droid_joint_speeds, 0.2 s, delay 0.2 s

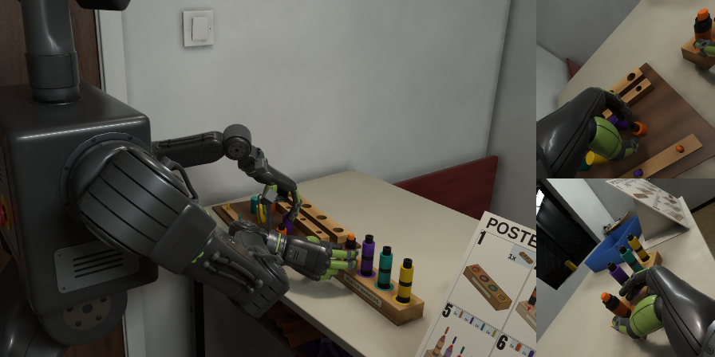R joints 44 -12 -78 53 147 100 4, 583 18 825, 96 0 -28, 0 -100 0, 33, tips 15 23 124, 24 70 125, 7 71 125, -10 40 66, -21 39 59. L joints 41 41 -41 94 41 -68 24, 565 233 827, 0 0 -100, -98 20 0, 36, tips 16 -22 124, 24 -72 125, 6 -73 125, -10 -40 66, -21 -39 59. Torso joints 391. Base. Camera -164 -784 1405, 53 77 -36, 83 -56 2

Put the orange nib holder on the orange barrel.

[0.00, 0.00, 0.00, 0.00, 0.00, 0.00, 0.00, 0.65, 0.000, 0.000, 0.000, 0.000, 0.000, 0.000, 0.000, 0.000, 0.000, 0.000, 0.000, 0.000, 0.000, 0.000, 0.000, -0.07, -0.04, -0.03, -0.09, -0.06, 0.12, -0.02, 0.62, 0.000, 0.000, 0.000, 0.000, 0.000, 0.000, 0.000, 0.000, 0.000, 0.000, 0.000, 0.000, 0.000, 0.000, 0.000, 0.000, 0.000, 0.000, 0.00]
